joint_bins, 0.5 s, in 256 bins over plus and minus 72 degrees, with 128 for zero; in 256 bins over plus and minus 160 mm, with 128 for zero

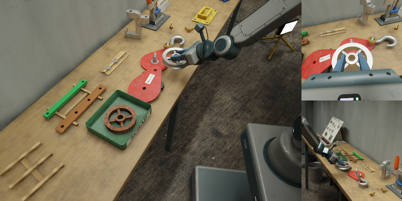R joints 100 35 57 134 10 -28 139, 432 -379 101, 69 -45 -57, -55 -84 0, 36. Torso joints 465. Camera 465 313 639, 7 -63 -77, -99 -12 1

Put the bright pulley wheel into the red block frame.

122 130 124 121 131 130 126 0 128
